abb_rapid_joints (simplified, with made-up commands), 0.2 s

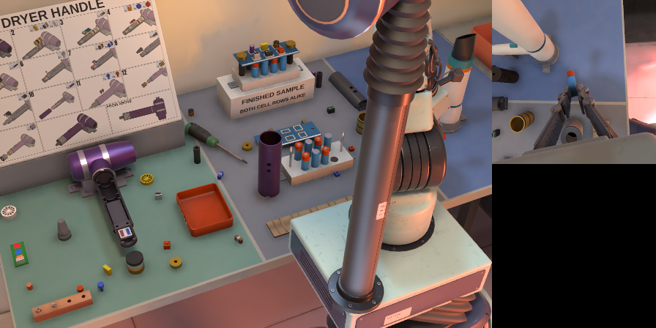R joints 13 33 -27 135 14 -2 28, 321 -309 70, 10 -37 -92, -97 -24 0, 16. Torso joints 345. Base. Camera -633 562 1125, 67 -29 -68, -39 -92 0
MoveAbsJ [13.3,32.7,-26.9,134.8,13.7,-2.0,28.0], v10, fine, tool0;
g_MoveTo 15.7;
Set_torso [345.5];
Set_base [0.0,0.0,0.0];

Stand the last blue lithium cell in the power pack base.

MoveAbsJ [14.9,29.1,-27.7,130.0,14.8,13.1,28.8], v150, fine, tool0;
g_MoveTo 0.0;
Set_base [-0.1,0.0,0.0];
